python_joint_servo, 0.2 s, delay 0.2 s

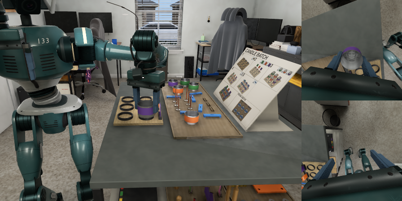R joints 120 13 -92 85 -61 97 -106, 418 1 274, 0 0 -100, 0 -100 0, 110. L joints 75 66 -58 99 -94 110 -14, 445 376 148, 0 1 -100, -71 -70 -1, 57. Torso joints 369. Base. Camera 1043 194 430, -88 29 -38, 31 95 0
right.servo_j([2.089, 0.225, -1.598, 1.485, -1.071, 1.698, -1.855])
right.gripper.move(0.110)
left.servo_j([1.311, 1.144, -1.004, 1.734, -1.638, 1.918, -0.250])
left.gripper.move(0.057)
torso.move(0.369)
base.move(0.000, 0.000, 0.000)

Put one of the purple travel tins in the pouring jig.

right.servo_j([2.090, 0.226, -1.598, 1.487, -1.071, 1.698, -1.854])
left.servo_j([1.312, 1.145, -1.004, 1.736, -1.638, 1.918, -0.249])
left.gripper.move(0.047)
base.move(-0.101, 0.028, -0.004)
